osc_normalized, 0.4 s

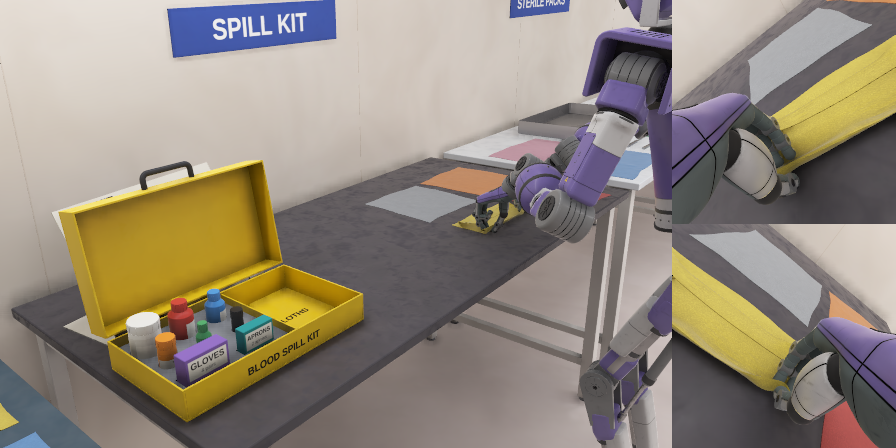R 409 -106 14, 7 -1 -100, 100 0 7, 0, tips 16 45 119, 23 60 123, 6 58 122, -10 40 62. L 413 93 15, 8 -1 -100, -100 0 -8, 14, tips 15 -34 123, 23 -63 125, 6 -62 125, -10 -40 66. Base. Camera -406 1584 649, 64 -68 -35, -74 -68 -4

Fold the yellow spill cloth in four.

[0.000, 0.001, -0.012, 0.000, 0.000, 0.000, 1.00, -0.006, -0.041, 0.026, 0.000, 0.007, 0.012, 0.001, 0.010, 0.019, 0.000, 0.007, -0.024, 0.002, 0.005, 0.002, 0.000, 0.000, 0.000, 0.56, -0.003, 0.019, 0.011, 0.000, 0.000, 0.000, 0.000, 0.000, 0.000, 0.000, 0.000, 0.000, 0.000, 0.000, 0.000]
